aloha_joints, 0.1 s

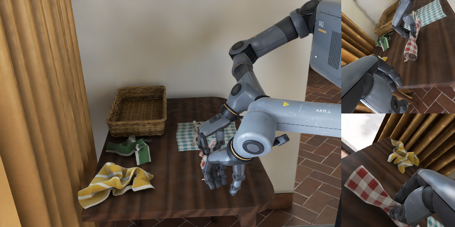R joints 58 24 -85 101 20 -81 96, 512 88 74, 1 0 -100, 100 3 1, 0, tips 17 34 124, 24 52 125, 6 50 126, -13 48 121. L joints 7 74 -14 110 96 -59 -42, 503 333 123, 0 0 -100, -50 87 0, 28, tips 17 -24 123, 25 -69 125, 6 -68 124, -15 -69 121. Torso joints 659. Base. Camera 647 1064 648, -1 -92 -40, -100 3 -4
[0.116, 1.287, -0.244, 1.915, 1.681, -1.034, -0.737, 0.29, 0.017, -0.024, 0.123, 0.025, -0.069, 0.125, 0.006, -0.068, 0.124, -0.015, -0.069, 0.121, 1.011, 0.424, -1.479, 1.762, 0.356, -1.411, 1.675, 0.00, 0.017, 0.034, 0.124, 0.024, 0.052, 0.125, 0.006, 0.050, 0.126, -0.013, 0.048, 0.121, 0.659, 0.000, 0.000, 0.000]

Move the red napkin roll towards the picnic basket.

[0.115, 1.288, -0.243, 1.916, 1.680, -1.033, -0.737, 0.29, 0.016, -0.024, 0.123, 0.025, -0.069, 0.125, 0.006, -0.068, 0.124, -0.015, -0.069, 0.121, 1.011, 0.439, -1.474, 1.783, 0.359, -1.420, 1.672, 0.00, 0.018, 0.050, 0.119, 0.023, 0.042, 0.122, 0.006, 0.044, 0.123, -0.012, 0.048, 0.121, 0.659, 0.000, 0.000, 0.000]
